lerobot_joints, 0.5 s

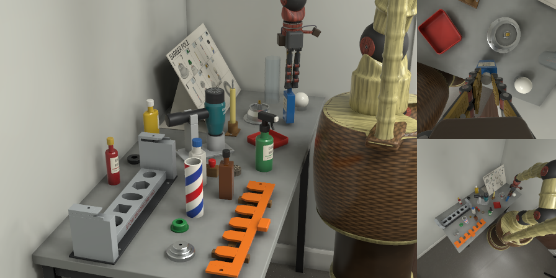R joints 34 -16 59 98 1 38 -69, 376 -229 157, 0 1 -100, 57 -82 0, 20. Torso joints 257. Camera -294 1675 874, 42 -81 -42, -89 -45 -2
{"j1.pos": 34.0, "j2.pos": -15.6, "j3.pos": 59.5, "j4.pos": 98.2, "j5.pos": 0.7, "j6.pos": 37.8, "j7.pos": -69.5, "grip.pos": 15, "t1.pos": 257.4}

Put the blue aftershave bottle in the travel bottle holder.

{"j1.pos": 30.9, "j2.pos": -22.4, "j3.pos": 51.7, "j4.pos": 101.0, "j5.pos": 0.3, "j6.pos": 49.6, "j7.pos": -65.9, "grip.pos": 0, "t1.pos": 257.5}
